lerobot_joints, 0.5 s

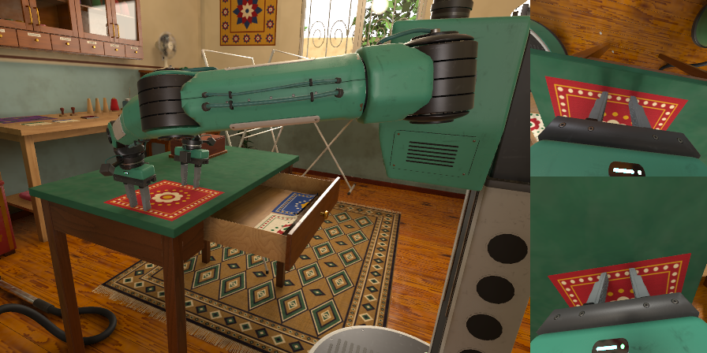R joints 79 7 -93 48 -91 74 -50, 751 -30 796, 0 12 -99, -100 0 0, 40. L joints 82 24 -100 57 -82 70 -59, 754 194 796, 0 -13 -99, 100 0 0, 40. Torso joints 598. Base. Camera 99 804 1148, 39 -87 -29, -91 -42 4
{"right_j1.pos": 78.5, "right_j2.pos": 7.4, "right_j3.pos": -92.8, "right_j4.pos": 48.2, "right_j5.pos": -90.6, "right_j6.pos": 74.5, "right_j7.pos": -49.7, "right_grip.pos": 36, "left_j1.pos": 82.2, "left_j2.pos": 24.5, "left_j3.pos": -100.4, "left_j4.pos": 57.0, "left_j5.pos": -82.3, "left_j6.pos": 70.4, "left_j7.pos": -59.1, "left_grip.pos": 36, "t1.pos": 598.0, "forward.pos": 0.0, "left.pos": 0.0, "turn_left.pos": 0.0}

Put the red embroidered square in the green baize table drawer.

{"right_j1.pos": 78.0, "right_j2.pos": 6.9, "right_j3.pos": -92.9, "right_j4.pos": 47.1, "right_j5.pos": -90.7, "right_j6.pos": 74.1, "right_j7.pos": -50.3, "right_grip.pos": 36, "left_j1.pos": 81.6, "left_j2.pos": 23.9, "left_j3.pos": -100.4, "left_j4.pos": 55.9, "left_j5.pos": -82.3, "left_j6.pos": 70.1, "left_j7.pos": -59.7, "left_grip.pos": 36, "t1.pos": 597.8, "forward.pos": 0.0, "left.pos": 0.0, "turn_left.pos": 0.0}
